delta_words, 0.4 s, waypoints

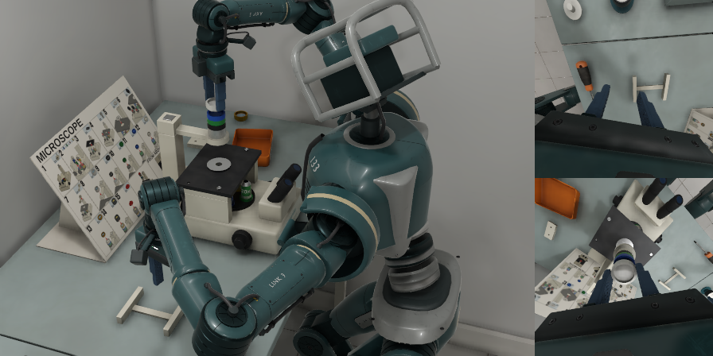R -130 824 1518, -1 100 1, 52 2 -85, 41. L -201 984 1081, -1 100 0, -80 -1 60, 48. Base. Camera 1161, -1 56 83, 100 1 0

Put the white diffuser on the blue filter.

R right 1 down 12 tipaway 0 close 9 B500500500
